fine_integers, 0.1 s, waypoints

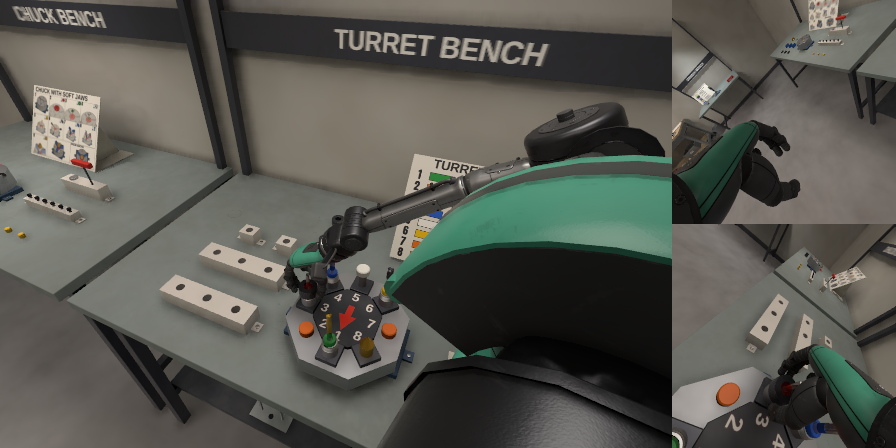R 404 -403 118, -3 2 -100, 98 20 -2, 43, tips 15 17 125, 23 76 126, 6 76 126, -10 40 66, -22 39 60. L 455 406 448, -1 0 -100, -100 -1 1, 43, tips 15 -17 125, 24 -76 125, 6 -76 125, -10 -41 66, -22 -39 59. Base. Head -51 38. Camera 56 -67 679, 49 -61 -62, -78 -63 0
40373,-40250,11763,-19720,-24048,77,4328,1541,1750,12461,2324,7561,12585,642,7594,12598,-976,3999,6595,-2169,3922,5969,45478,40611,44782,22297,-22080,-146,4334,1528,-1739,12453,2373,-7578,12545,640,-7568,12542,-1010,-4063,6630,-2151,-3855,5946,0,0,0,-8942,6642

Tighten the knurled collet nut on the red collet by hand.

40394,-40265,11771,-16297,-26543,90,4367,1538,1670,12464,2294,7620,12579,643,7624,12595,-974,3985,6595,-2156,3923,5978,45475,40559,44730,22276,-22048,-49,4416,1538,-1651,12419,2370,-7581,12543,634,-7612,12523,-1015,-4073,6609,-2099,-3863,5922,-60,-5,-4,-8940,6641
